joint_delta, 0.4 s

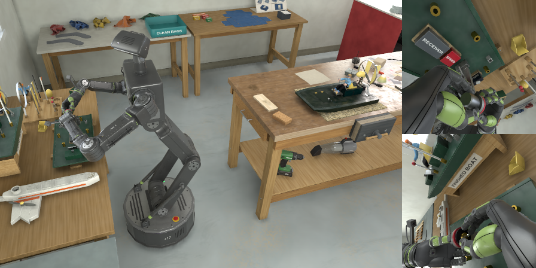R joints 3 39 2 114 91 -59 67, 443 -173 167, 0 100 -3, 86 -2 -50, 13, tips 15 33 124, 24 61 125, 7 60 125, -10 40 66, -22 39 60. L joints 70 27 -83 100 94 -40 153, 443 -129 164, 2 -100 3, 1 3 100, 23, tips 15 -27 124, 21 -64 125, 4 -66 125, -12 -62 122, -28 -63 109. Torso joints 462. Base. Camera 200 1538 1231, -25 -74 -62, -95 31 1

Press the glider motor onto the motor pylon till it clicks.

R504491481514483508518501t500500500i500500500m500505504r500500500l500500500 L505480496492490503514485t501492499i500501500m500501500r500500500l500499500
